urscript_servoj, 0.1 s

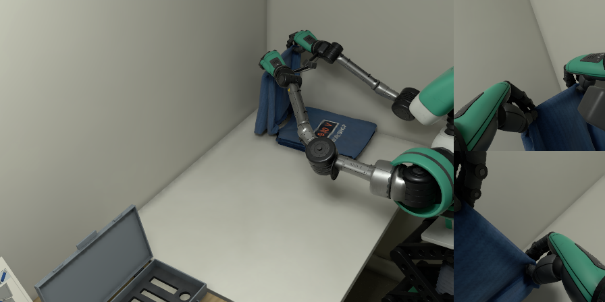R joints 90 5 -28 51 -11 -45 24, 865 -165 330, 72 -23 -65, 68 7 73, 0, tips 11 43 122, 22 57 125, 4 60 127, -13 52 122, -28 53 109. L joints 99 15 -60 55 47 -24 39, 822 -9 330, 60 -51 -61, -69 6 -72, 0, tips 20 -44 123, 21 -59 127, 4 -55 125, -12 -50 119, -28 -51 109. Torso joints 154. Base. Camera -440 1414 1255, 60 -56 -57, -70 -72 -4
servoj([1.5787, 0.0809, -0.4824, 0.8864, -0.1849, -0.7877, 0.4261]) # right
rq_move(255) # right
set_thumb([0.011, 0.043, 0.122]) # right
set_index([0.022, 0.057, 0.125]) # right
set_middle([0.004, 0.060, 0.127]) # right
set_ring([-0.013, 0.052, 0.122]) # right
set_little([-0.028, 0.053, 0.109]) # right
servoj([1.7235, 0.2540, -1.0498, 0.9630, 0.8192, -0.4266, 0.6726]) # left
rq_move(255) # left
set_thumb([0.020, -0.044, 0.123]) # left
set_index([0.021, -0.059, 0.127]) # left
set_middle([0.004, -0.055, 0.125]) # left
set_ring([-0.012, -0.050, 0.119]) # left
set_little([-0.028, -0.051, 0.109]) # left
set_torso([0.154])
set_base([0.000, 0.000, 0.0000])

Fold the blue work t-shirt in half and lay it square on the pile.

servoj([1.4957, 0.1365, -0.4849, 1.0574, -0.1486, -0.8725, 0.4020]) # right
set_thumb([0.020, 0.075, 0.104]) # right
set_index([0.020, 0.037, 0.116]) # right
set_middle([0.005, 0.046, 0.120]) # right
set_ring([-0.013, 0.052, 0.121]) # right
set_little([-0.028, 0.054, 0.109]) # right
servoj([1.6826, 0.3039, -1.0488, 1.1024, 0.7072, -0.4887, 0.8047]) # left
set_thumb([0.021, -0.076, 0.104]) # left
set_index([0.019, -0.034, 0.115]) # left
set_middle([0.005, -0.045, 0.120]) # left
set_base([0.000, 0.000, -0.0002])
